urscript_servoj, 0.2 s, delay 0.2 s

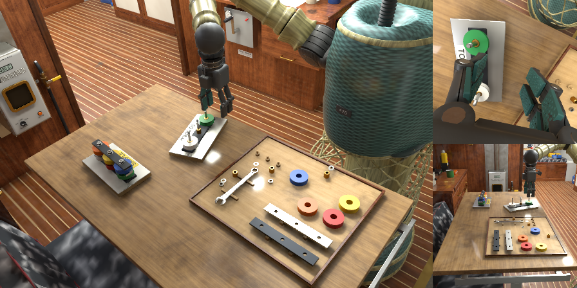R joints 145 51 51 124 -60 -81 44, 562 -222 978, 0 -1 -100, -26 97 -1, 64. Torso joints 453. Camera 1129 587 1653, -43 -63 -64, -78 62 -9
servoj([2.5294, 0.8953, 0.8981, 2.1648, -1.0402, -1.4125, 0.7646])
rq_move(109)
set_torso([0.453])

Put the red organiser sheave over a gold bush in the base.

servoj([2.4931, 0.6576, 0.9503, 2.1336, -0.9535, -1.2711, 1.1043])
set_torso([0.454])
